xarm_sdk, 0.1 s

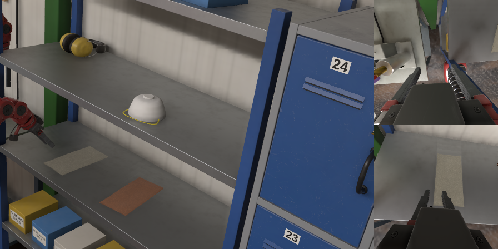R 614 22 85, 61 -5 -79, -1 -100 5, 32. L 622 357 236, 0 0 -100, 0 -100 0, 80. Camera -446 -1409 1057, 73 53 -43, 63 -76 13
right.set_servo_cartesian([613.6, 22.2, 85.2, 176.3, -37.3, 1.5])
right.set_gripper_position(335)
left.set_servo_cartesian([621.9, 356.5, 236.2, 179.9, 0.1, 0.0])
left.set_gripper_position(850)

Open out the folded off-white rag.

right.set_servo_cartesian([659.6, 20.8, 42.6, 165.5, -37.3, 8.6])
right.set_gripper_position(259)
left.set_servo_cartesian([622.1, 356.9, 235.9, 179.9, 0.1, 0.0])
